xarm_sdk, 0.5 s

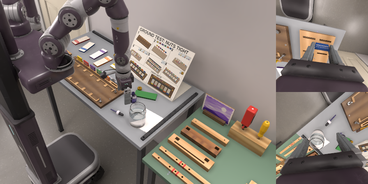R 239 -407 1005, 0 0 -100, 42 91 0, 94. L 230 383 895, 0 0 -100, -1 100 0, 47. Base. Camera -353 -1056 1828, 54 50 -68, 70 -71 2
right.set_servo_cartesian([238.8, -406.9, 1004.6, 179.9, 0.2, 154.9])
right.set_gripper_position(850)
left.set_servo_cartesian([230.5, 383.1, 894.5, -180.0, 0.0, -179.2])
left.set_gripper_position(424)
base.move(0.0, 0.0, 0.0)

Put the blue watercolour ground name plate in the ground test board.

right.set_servo_cartesian([238.8, -408.6, 1003.9, 179.8, 0.1, 154.9])
left.set_servo_cartesian([250.8, 250.6, 903.6, -180.2, -0.3, -179.2])
left.set_gripper_position(335)
